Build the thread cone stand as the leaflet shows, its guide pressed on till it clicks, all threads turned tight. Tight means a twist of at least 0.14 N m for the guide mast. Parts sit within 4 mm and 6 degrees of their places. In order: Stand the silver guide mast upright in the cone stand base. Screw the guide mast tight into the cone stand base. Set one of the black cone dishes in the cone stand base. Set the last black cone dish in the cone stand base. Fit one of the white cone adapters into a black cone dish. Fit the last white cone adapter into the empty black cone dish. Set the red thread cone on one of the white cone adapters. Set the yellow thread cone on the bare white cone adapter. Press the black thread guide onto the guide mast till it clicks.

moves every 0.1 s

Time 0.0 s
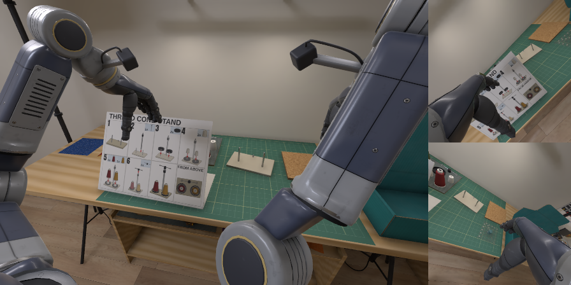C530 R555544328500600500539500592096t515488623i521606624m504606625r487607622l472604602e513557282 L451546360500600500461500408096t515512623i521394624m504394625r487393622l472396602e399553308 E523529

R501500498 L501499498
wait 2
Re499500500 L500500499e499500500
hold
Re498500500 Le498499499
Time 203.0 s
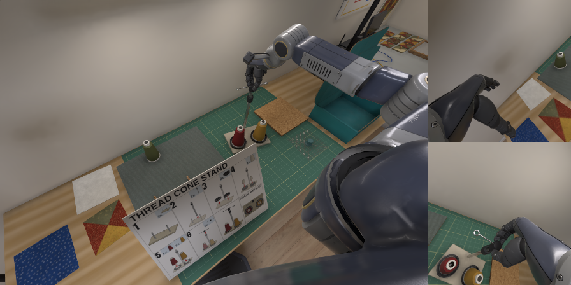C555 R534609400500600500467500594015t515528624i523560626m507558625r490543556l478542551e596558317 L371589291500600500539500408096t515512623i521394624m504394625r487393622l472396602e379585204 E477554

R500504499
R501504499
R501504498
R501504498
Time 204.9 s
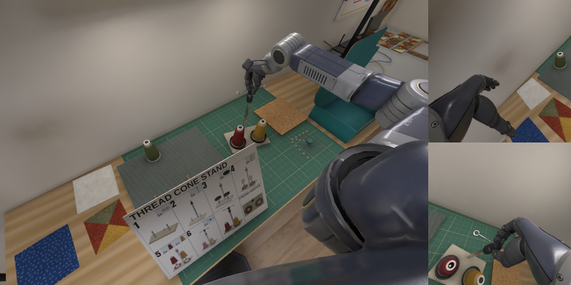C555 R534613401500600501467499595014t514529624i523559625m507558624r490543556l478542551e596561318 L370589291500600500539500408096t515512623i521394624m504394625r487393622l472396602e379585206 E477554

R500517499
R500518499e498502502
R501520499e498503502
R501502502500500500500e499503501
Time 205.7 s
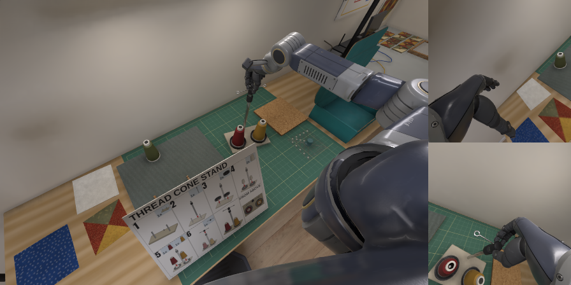C555 R534613401500600501467499594014t513529624i522559625m504556624r490543556l478542551e596561318 L370589291500600500539500408096t515512623i521394624m504394625r487393622l472396602e378584205 E477554

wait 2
R501502502
R501501501
R501499501
R501498501
hold
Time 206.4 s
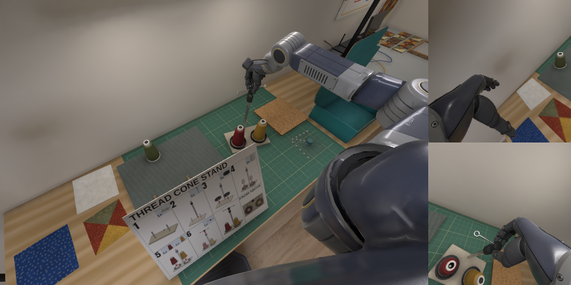C555 R534613400500600501467499594014t513529624i522559625m504556624r490543556l478542551e596561317 L370589291500600500539500408096t515512623i521394624m504394625r487393622l472396602e378584205 E477554

hold
R501500499500500500500
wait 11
Rt504529489i499486494m501489494
Rt501513497i500494498m501495498
Rt500499500i500501500m500501500
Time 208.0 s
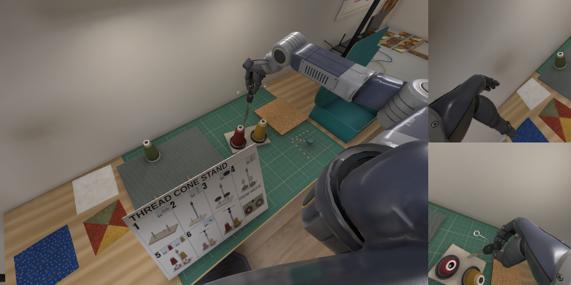C555 R534613400500600501467499594014t513528624i523559625m504556624r490543556l478542551e597561316 L370589291500600500539500408096t515512623i521394624m504394625r487393622l472396602e379584205 E477554

Rt500498500i499502500m499502500
Rt500497500i499503500m499503500
Rt500497500i499504500m499504500
Rt501492500i500512500m500512501r500499502l500498502
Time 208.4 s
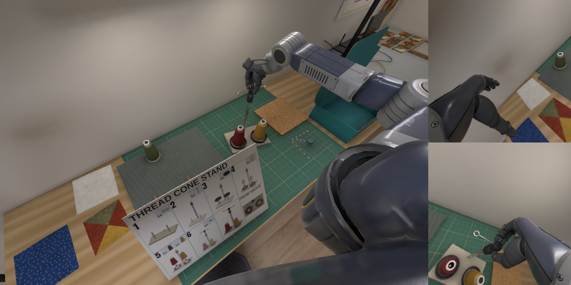C555 R534613400500600501467499594021t513525624i522562626m504560625r490543556l478542551e597561316 L370589291500600500539500408096t515512623i521394624m504394625r487393622l472396602e379584204 E477554

Rt501489500i501514500m501516501r500498506l500499503
R500499498t501493500m502513500r500500505l501498506
Rt501498500r500499503
Ri501502500m502503500r500500502l500500503
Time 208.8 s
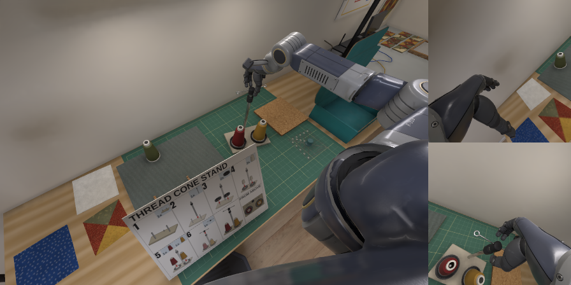C555 R534613400500600501467499594044t514516624i523576626m505575625r490541562l479540556e597561316 L370589291500600500539500408096t515512623i521394624m504394625r487393622l472396602e379584204 E477554

Rr500500502l500500502
Rt500499500i501502500m501502500r500500502l500500502
R500498500t500492500i500508500m500508500r500500502
R500496501r500500502
R500492501r500500502
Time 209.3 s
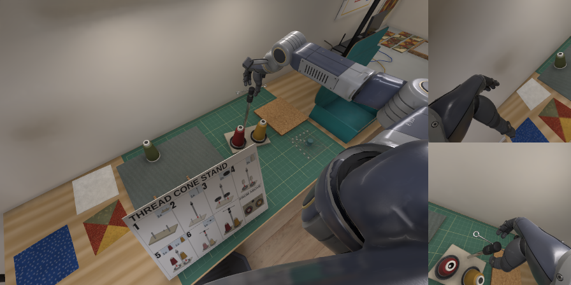C555 R534612400500600501467499594052t515513624i524581626m506580625r490541564l478540559e596560317 L370589291500600500539500408096t515512623i521394624m504394625r487393622l472396602e379584204 E477554

R501487500
R501481496r500499501
R501477492
R501477484e507488494
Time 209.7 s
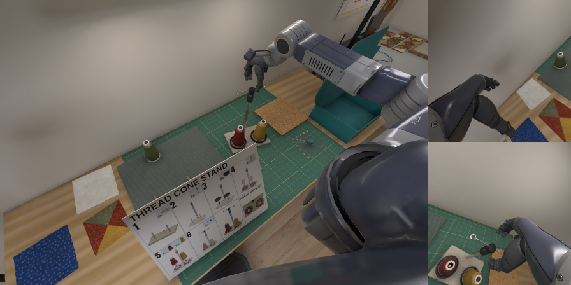C555 R534605399500600501467499594060t515509624i524584626m506584625r490540566l478540559e597557316 L371589291500600500539500408096t515512623i521394624m504394625r487393622l472396602e379584204 E477554

R502480474e511487487
R502485464e515488481
R503490457e517494477
R503494453e518495473
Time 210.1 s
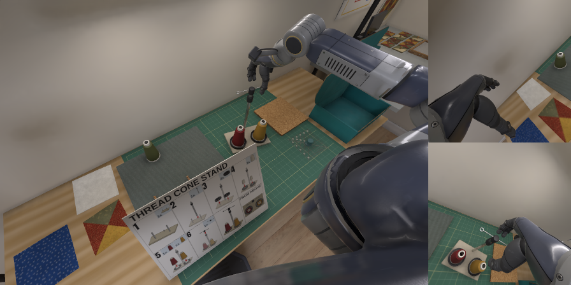C555 R535599385500600501467499594060t515509624i524584626m506584625r490540566l478540559e604553307 L371589291500600500539500408096t515512623i521394624m504394625r487393622l472396602e379585204 E477554

R503498452e517498472
R503502451e515499471
R502503452e515501470
R502506455e512503472
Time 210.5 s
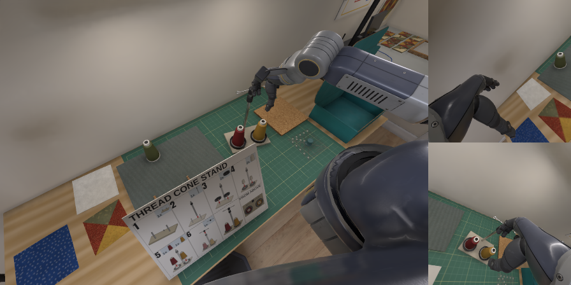C555 R536598367500600502467498594060t515509624i524584626m506584625r490540566l478540559e611552294 L370589291500600500539500408096t515512623i521394624m504394625r487393622l472396602e379584205 E477554

R502506461e509501475
R502506472
R501504483
R501503491
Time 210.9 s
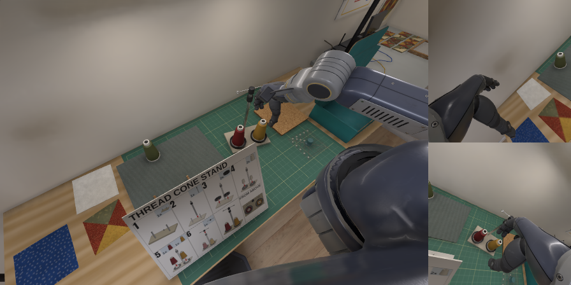C555 R537600352500600501467499594060t515509624i524584626m506584625r490540566l478540559e614553286 L370588291500600500539500408096t515512623i521394624m504394625r487393622l472396602e378584205 E477554

hold
hold
hold
hold
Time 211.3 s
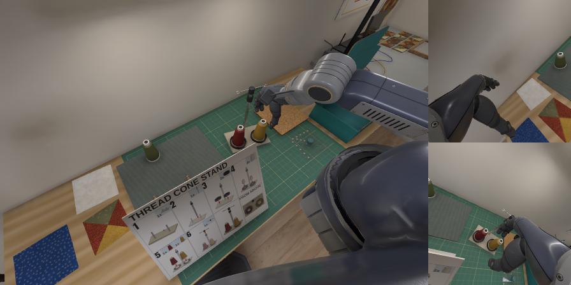C555 R537601351500600501467499594060t515509624i524584626m506584625r490540566l478540559e614553285 L370588291500600500539500408096t515512623i521394624m504394625r487393622l472396602e378584205 E477554

hold
hold
hold
hold
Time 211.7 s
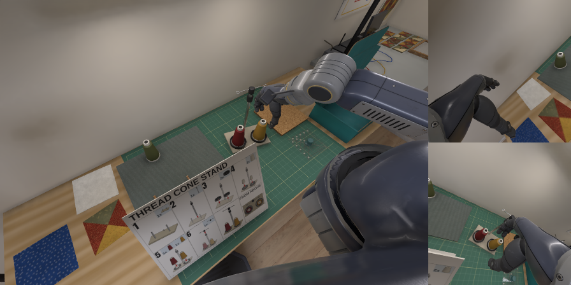C555 R537601351500600501467499594060t515509624i524584626m506584625r490540566l478540559e614553285 L370588291500600500539500408096t515512623i521394624m504394625r487393622l472396602e378584205 E477554

done
